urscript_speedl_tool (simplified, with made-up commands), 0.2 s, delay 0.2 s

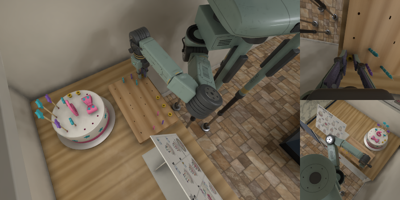R -37 676 520, 0 100 0, -75 0 -66, 18. Base. Camera 1591, 1 88 47, 100 -1 0

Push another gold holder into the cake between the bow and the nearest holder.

speedl(in_tool([0.000, 0.001, -0.075, 0.00, 0.00, 0.00]), a=5)
rq_move(235)
set_base([0.000, 0.000, 0.00])
